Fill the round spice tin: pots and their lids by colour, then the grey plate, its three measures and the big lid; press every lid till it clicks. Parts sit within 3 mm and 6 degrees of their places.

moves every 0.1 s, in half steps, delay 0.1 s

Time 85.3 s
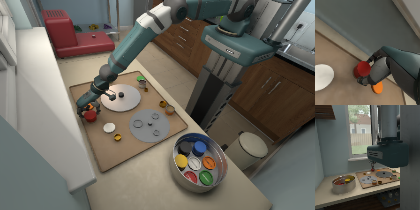C545 R438649367500600500409500458034t515512624i515580626m506543574e522538410

R521474492501496502500m500500497
R541452483499494503500t501514498i501486498m500500497
R568448470498490505500m500500497
R589458463498486505500m500500497
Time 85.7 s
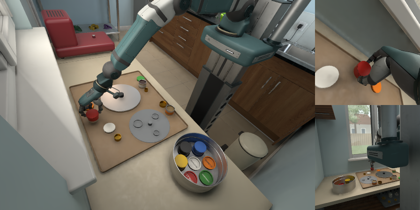C545 R442644365499600500410499456032t515514624i515579625m506544570e523530409

R599470457498484505500m500500497
R601476456498484505500
R602480453498484505500m500500497
R604480453498482505500
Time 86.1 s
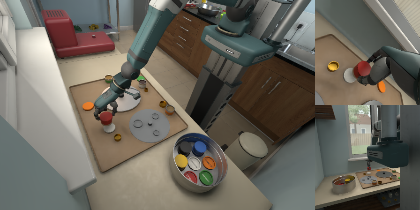C545 R460637357494600497415494447032t515514624i515579625m506544567e529514403

R604480453496482506500
R605480454496482506500m500501498
R603480455496480506500
R602480453498480505500
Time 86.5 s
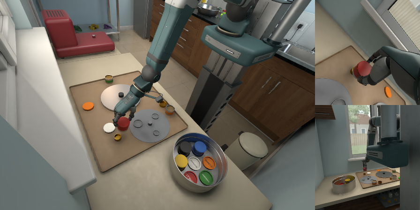C545 R481633348490599494423488437032t515514624i515579625m506544564e536505397

R604480453497480503500
R605480454495480504500
R605480454495478504500
R603480455495478504500
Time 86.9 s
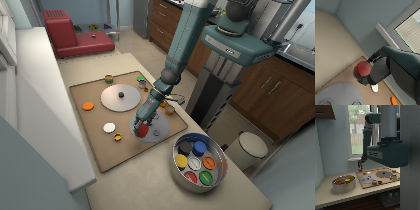C545 R504628338487599489435483426033t515514624i515579625m506545563e546499390

R602480453493478505500
R603480455493478505500
R605480454495478504500
R605480454494476502500
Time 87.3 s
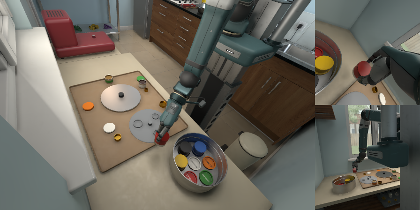C545 R525624329486597483448478417033t515514624i515579625m506545563e556495384

R605480454493476503500
R603480455493476503500
R603486455493476503500
R598494453494478502500
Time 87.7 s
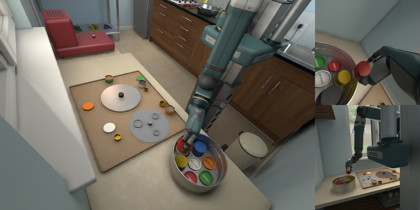C545 R545620320486596476463473411033t515514624i515579625m506545563e567492379

R576512457494482502500
R551528466496488501500
R526524479
hold
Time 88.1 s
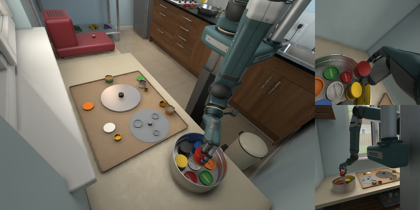C545 R559624312488595472474470408033t515514624i515579625m506545563e575495374

hold
R503500501500500500500
hold
hold
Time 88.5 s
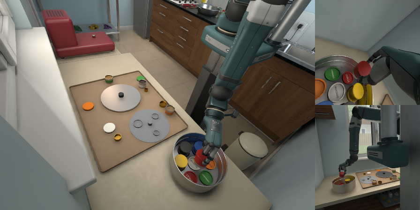C545 R560624311488595472474470408033t515514624i515579625m506545563e576497373

hold
R495538491497498503500
R490578480496498506500
R486592475
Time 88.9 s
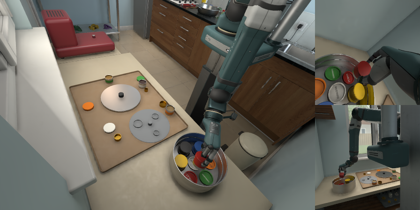C545 R559629310487595471475468408033t515514624i515579625m506545563e576499372

R488578479
R493558486498500501500
R494544489
R495530491
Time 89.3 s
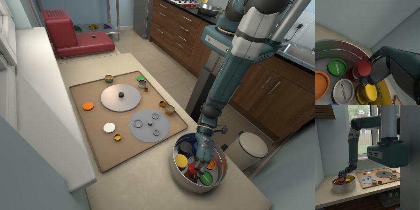C545 R557643306486594470476467409033t515514624i515579625m506545563e574516367

R496518495
R499506498
R500502500
hold
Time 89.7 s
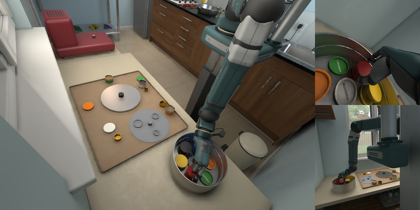C545 R556647304486594470476467409033t515514624i515579625m506545563e573521366

hold
Rt501510499i501490499
R500498500t500503500i500496500
Rt500499500i500501500
Rt500497500i500503500
Rt500496500i500504500
R499498503t500497500
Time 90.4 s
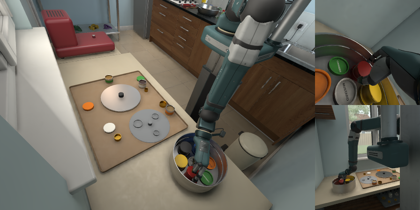C545 R556647304486594470476467409036t515512624i515581625m506545563e573521366

R501490504
R503478507
R504462511
R504450516m500499505
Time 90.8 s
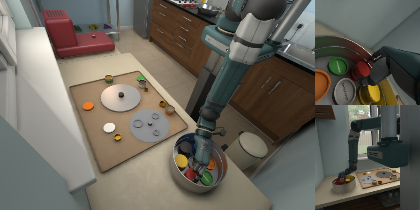C545 R557645305486594470476467409040t515509624i515584625m506545563e573519367

R500438523500502500500m500500506
R488432532502504499500m500500506
R460440541506512498500t500501500m500500506
R431458549507518495500m500499505
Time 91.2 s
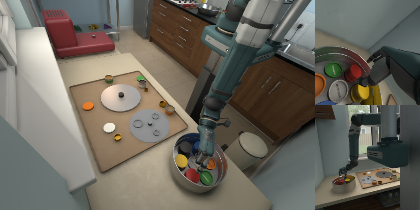C545 R556633310485594470475467409040t515509624i515584625m506544569e573507370

R412482550509522495500
R403502549509522495500m500500502
R400512546509522495500
R399516544509522495500
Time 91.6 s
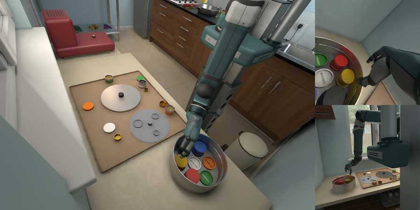C545 R543628319485596476463472411039t515510624i515584625m506543573e565499377

R397516545509522495500
R398518547509522495500
R398518547508524493500
R398516547506524493500
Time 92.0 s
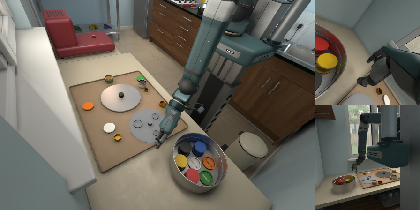C545 R520632329486598485447480418039t515510624i515584625m506544574e554501382

R398516547506522493500
R398516547506522493500
R398516547506522493500
R398516547506520493500
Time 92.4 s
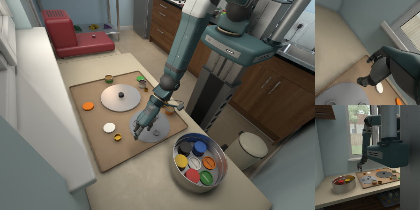C545 R500636338490599492433487427039t515510624i515584625m506544574e544505389

R398518547505520492500
R398518547505520492500
R400518546505520492500
R404522546504518492500
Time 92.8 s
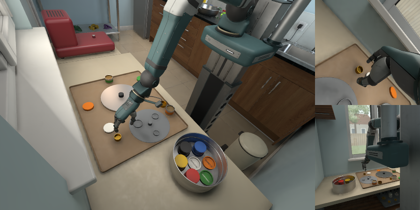C545 R480639347495600497422494437039t515510624i515584625m506544574e535511395

R420526538502514495500
R440528529503510497500
R468518516501506497500
R488506509
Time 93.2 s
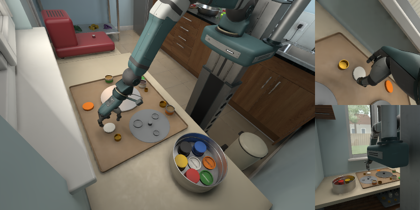C545 R464645355500600500416500446039t515510624i515584625m506544574e529520401

hold
hold
R500518500t500498500i500502500
R499538498
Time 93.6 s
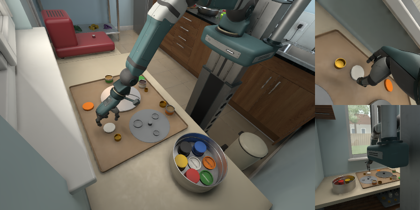C545 R463645356500600500415500447039t515510624i515584625m506544574e528521402

R500546500
R500542500
R500532500
R500520500
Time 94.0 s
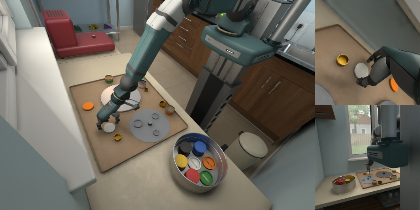C545 R462652356500600500415500447041t515508624i515585625m506544574e527528401

R500510500
hold
hold
hold
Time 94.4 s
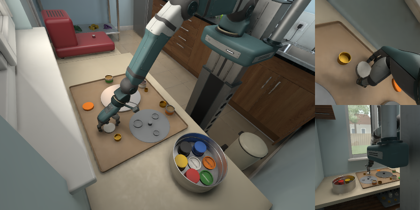C545 R462656356500600500415500447041t515508624i515585625m506544574e527531401

Rt500506500i500495500
R500502500
hold
Rt500504500i500495500
Rt500501500i500498500
Rt500506500i501493500m500500498
Rt500511499i501489499m500500497
